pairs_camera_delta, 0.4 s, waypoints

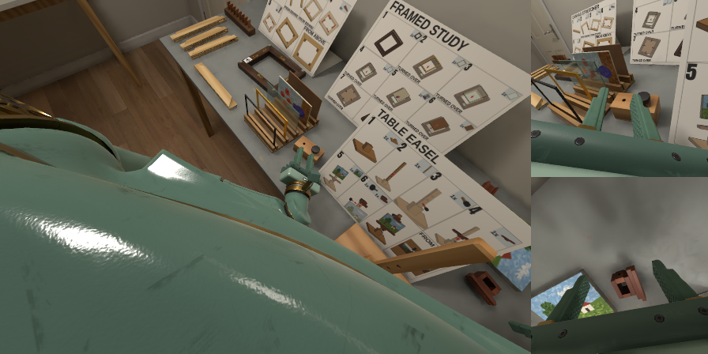R 632 335 489, 6 34 94, -95 31 -5, 87. L 122 -68 643, 25 -80 55, 82 48 32, 31. Base. Head 30 66. Camera 1482, 0 -40 -91

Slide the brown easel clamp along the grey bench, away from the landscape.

R: position x=-14 y=-52 z=+44 rotation rx=-3.7 ry=-5.6 rz=-5.9 grip=-1 | L: position x=+0 y=+0 z=+1 rotation rx=+0.5 ry=+0.5 rz=-0.6 | base forward=+0 left=+0 turn_left=+0.0
